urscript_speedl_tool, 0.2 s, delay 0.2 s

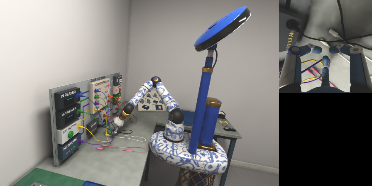R -183 612 1105, -52 85 10, 84 52 -15, 23, tips 0 -19 133, 17 10 133, -17 10 133. Base. Camera 663, 2 24 97, 100 -8 0

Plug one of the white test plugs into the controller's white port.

speedl(in_tool([-0.001, 0.011, 0.076, -0.03, 0.01, 0.01]), a=5)
rq_move(213)
set_thumb([0.000, 0.000, 0.000])
set_index([0.000, 0.000, 0.000])
set_middle([0.000, 0.000, 0.000])
set_base([0.000, 0.000, 0.00])
